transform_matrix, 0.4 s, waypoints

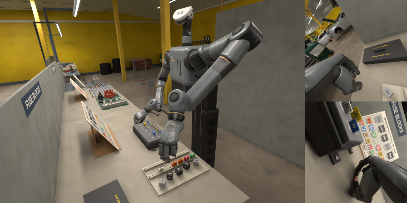R 413 -181 4, 34 -37 -87, 88 44 16, 6, tips 17 29 107, 25 59 109, 6 44 69, -13 40 61. L 414 547 221, 1 0 -100, -64 -77 0, 20, tips 16 -28 124, 25 -65 125, 6 -65 125, -13 -41 67. Base. Camera 587 1027 626, -24 -91 -33, -96 28 -6
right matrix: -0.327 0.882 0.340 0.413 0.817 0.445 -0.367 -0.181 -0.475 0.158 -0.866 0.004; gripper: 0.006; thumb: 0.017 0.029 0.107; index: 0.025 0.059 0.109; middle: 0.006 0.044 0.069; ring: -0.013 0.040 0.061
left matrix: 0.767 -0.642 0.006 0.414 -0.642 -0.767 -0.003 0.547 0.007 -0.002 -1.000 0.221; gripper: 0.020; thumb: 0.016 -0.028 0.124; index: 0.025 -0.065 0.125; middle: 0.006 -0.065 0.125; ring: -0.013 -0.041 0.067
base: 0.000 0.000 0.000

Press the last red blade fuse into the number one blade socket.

right matrix: -0.327 0.882 0.340 0.413 0.817 0.445 -0.367 -0.181 -0.475 0.157 -0.866 0.007; gripper: 0.000; thumb: 0.018 0.034 0.106; index: 0.025 0.054 0.107; middle: 0.006 0.044 0.064; ring: -0.013 0.041 0.058
left matrix: 0.767 -0.642 0.006 0.414 -0.642 -0.767 -0.003 0.547 0.006 -0.001 -1.000 0.221; thumb: 0.017 -0.029 0.124; index: 0.025 -0.066 0.125
